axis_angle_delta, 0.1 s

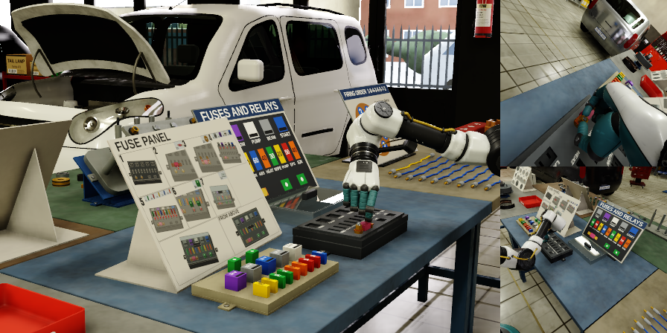R 538 -310 56, 6 13 -99, 38 91 14, 2, tips 17 34 106, 18 59 108, 7 44 71, -10 40 63, -21 40 57. Base. Camera 1090 1040 457, -21 -96 -19, -98 21 1

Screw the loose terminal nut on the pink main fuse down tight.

position: 0.0 -0.1 -0.1; rotation: 0.00 0.01 -1.00 24.0; gripper: 0.0; thumb: 0.1 1.0 -0.6; index: 0.2 -1.1 -0.6; middle: 0.0 0.0 -0.3; ring: 0.0 0.0 -0.2; little: 0.0 0.0 -0.2
base: 0.0 0.0 0.0
